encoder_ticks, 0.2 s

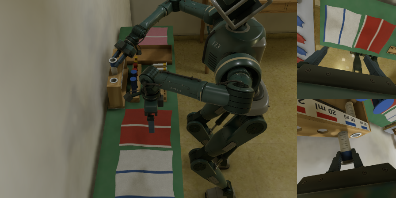R joints 89 46 -99 98 -107 21 17, 603 -90 223, 61 63 -49, -72 70 1, 30. L joints -20 120 26 108 117 -85 28, 394 367 301, 0 0 -100, 0 -100 0, 110. Torso joints 346. Base. Camera 346 1184 1195, 5 -72 -69, -100 -3 -4
3061,2577,924,3163,835,2283,2242,30,1821,3410,2347,3273,3385,1082,2371,110,346,0,0,2048

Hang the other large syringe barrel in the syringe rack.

3052,2576,924,3161,825,2278,2245,25,1821,3410,2347,3273,3385,1082,2371,110,346,0,0,2048
